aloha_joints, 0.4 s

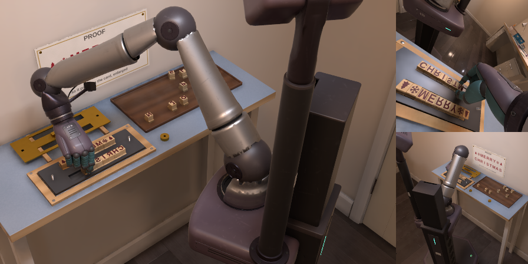R joints 16 42 37 83 2 89 -135, 460 114 31, -1 1 -100, -90 44 1, 6, tips 15 32 125, 16 60 126, 7 45 63, -10 42 56, -22 42 51. Torso joints 567. Base. Camera -205 874 1013, 31 -68 -66, -90 -43 2
[0.278, 0.736, 0.654, 1.449, 0.035, 1.553, -2.358, 0.06, 0.015, 0.032, 0.125, 0.016, 0.060, 0.126, 0.007, 0.045, 0.063, -0.010, 0.042, 0.056, -0.022, 0.042, 0.051, 0.567, 0.000, 0.000, 0.000]

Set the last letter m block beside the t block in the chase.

[0.278, 0.737, 0.653, 1.450, 0.035, 1.551, -2.358, 0.14, 0.015, 0.026, 0.125, 0.016, 0.064, 0.126, 0.007, 0.045, 0.063, -0.011, 0.042, 0.056, -0.021, 0.042, 0.051, 0.567, 0.000, 0.000, 0.000]
